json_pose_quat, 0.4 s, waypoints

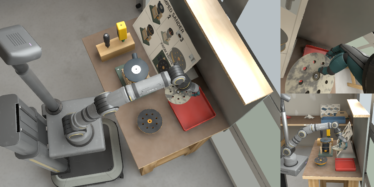R 604 54 168, -15 3 -99, 94 -30 -15, 36, tips 13 13 105, 18 60 105, 4 62 105. Base. Camera 290 -395 1586, 6 32 -95, 99 -16 1
{"arm": {"position": [0.604, 0.054, 0.168], "rotation": [0.058, -0.806, -0.587, 0.052], "gripper": 0.036, "thumb": [0.013, 0.013, 0.105], "index": [0.018, 0.060, 0.105], "middle": [0.004, 0.062, 0.105]}, "base": [0.000, 0.000, 0.000]}

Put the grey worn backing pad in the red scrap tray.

{"arm": {"position": [0.661, 0.015, 0.085], "rotation": [0.071, -0.774, -0.626, 0.061], "gripper": 0.021, "thumb": [0.013, 0.031, 0.102], "index": [0.017, 0.051, 0.103], "middle": [0.004, 0.058, 0.103]}}
